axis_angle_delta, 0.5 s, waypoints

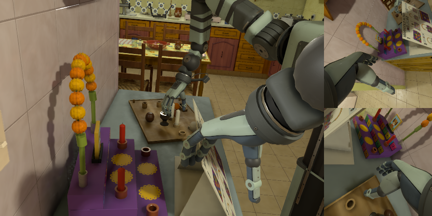R 264 -433 146, -11 9 -99, 96 25 -8, 65, tips 13 0 104, 17 78 105, 3 78 105, -10 79 102. L 546 203 378, 0 0 -100, -28 96 0, 81, tips 13 10 103, 18 -89 104, 3 -89 105, -11 -90 102. Base. Camera 770 446 614, -41 -81 -41, -91 41 8

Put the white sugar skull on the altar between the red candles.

right position: -12.3 -5.3 -7.3; rotation: 0.20 0.28 0.94 16.6; gripper: 6.5; thumb: 0.0 0.0 0.0; index: 0.0 0.0 0.0; middle: 0.0 0.0 0.0; ring: 0.0 0.0 0.0
left position: 0.0 -0.1 0.0
base: 0.0 0.0 0.0
